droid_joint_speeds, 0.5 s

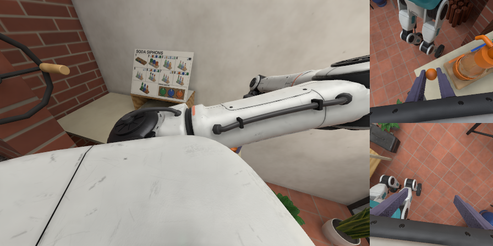R joints 18 109 14 129 -55 102 -138, 264 -352 298, 0 0 -100, 0 -100 0, 128. L joints 108 -12 114 93 57 95 -31, 346 378 137, -37 -32 -87, -66 75 0, 30. Torso joints 312. Base. Head 79 38. Camera 86 84 534, 15 77 -62, 98 -19 0

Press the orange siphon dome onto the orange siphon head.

[0.00, 0.01, 0.01, 0.00, 0.01, 0.00, 0.00, 0.00, 0.52, 0.02, -0.11, 0.03, -0.69, 0.08, -0.51, 0.86, -0.002, 0.000, 0.000, 0.000, 0.00, 0.00]
